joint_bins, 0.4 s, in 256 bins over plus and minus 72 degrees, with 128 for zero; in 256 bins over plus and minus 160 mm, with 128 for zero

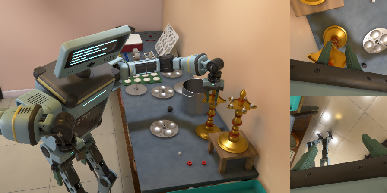R joints 16 122 21 118 123 -85 35, 373 -374 383, 0 0 -100, 0 -100 0, 110. L joints 112 56 -72 65 -96 102 -62, 574 490 294, 5 -4 -100, -94 -34 -3, 34. Torso joints 437. Base. Camera 994 -837 1169, -46 71 -54, 84 55 0

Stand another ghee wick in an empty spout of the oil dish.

129 128 128 128 129 127 128 255 119 147 128 177 139 107 181 78 126 128 128 128
